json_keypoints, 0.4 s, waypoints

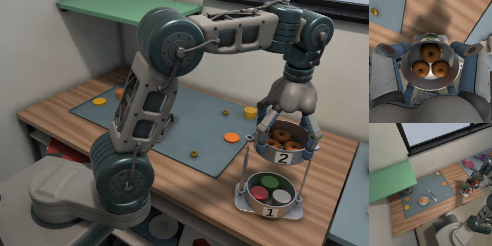R 426 -386 227, 0 0 -100, -38 -92 0, 125, tips 0 -72 158, 71 0 158, 0 72 158, -72 0 158. Base. Camera -223 -524 667, 70 46 -55, 56 -83 2
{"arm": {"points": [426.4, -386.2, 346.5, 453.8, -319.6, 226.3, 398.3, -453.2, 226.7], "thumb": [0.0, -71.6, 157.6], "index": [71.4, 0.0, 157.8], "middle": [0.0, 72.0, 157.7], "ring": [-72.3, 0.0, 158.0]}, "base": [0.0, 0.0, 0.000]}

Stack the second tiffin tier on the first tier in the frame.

{"arm": {"points": [426.2, -385.7, 269.6, 450.8, -326.0, 149.5, 401.2, -445.8, 149.8], "thumb": [0.0, -50.5, 157.5], "index": [37.4, -1.0, 155.8], "middle": [0.0, 37.2, 155.7], "ring": [-38.3, -1.0, 155.9]}}
